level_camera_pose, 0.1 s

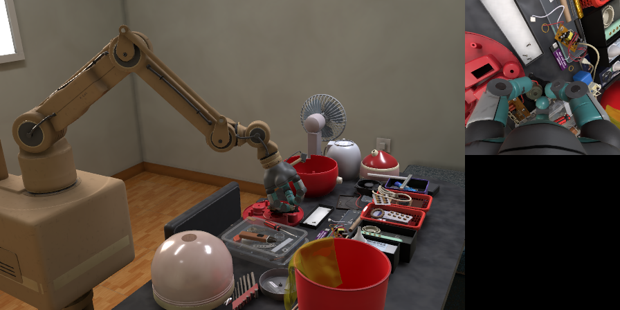R 138 574 1217, 40 90 -19, -5 -18 -98, 25, tips 0 -29 118, 14 8 113, -21 12 117. Camera 665, -2 33 94, 100 5 0
R535644554540590481495482402025t500500500i500500500m500500500

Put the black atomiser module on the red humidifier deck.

R530644558538592489502487401010t500508496m508495495
